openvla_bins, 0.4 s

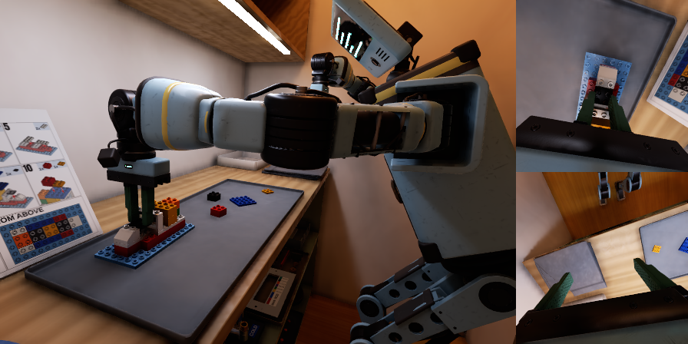R 243 -227 1078, -5 98 21, -46 17 -87, 110. L -235 90 527, -6 98 21, -94 -12 31, 25. Camera 1125, 6 -97 -22

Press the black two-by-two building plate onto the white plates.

128 128 128 128 128 128 255 127 134 129 128 128 128 34
